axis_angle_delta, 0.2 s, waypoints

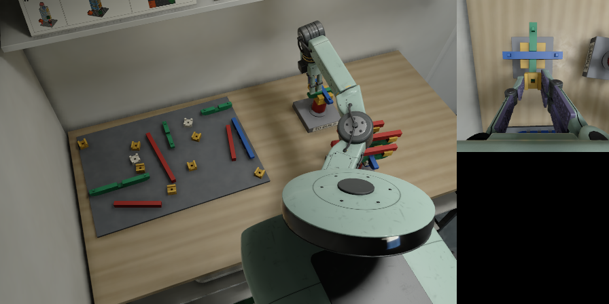R 798 -336 190, -1 -22 -98, -100 1 0, 29. Base. Camera -95 323 1250, 54 -20 -81, -33 -94 1

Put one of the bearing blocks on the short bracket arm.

position: 0.0 0.0 -0.6; rotation: 0.10 -0.17 -0.98 0.3; gripper: 0.0
base: -0.1 0.0 0.0
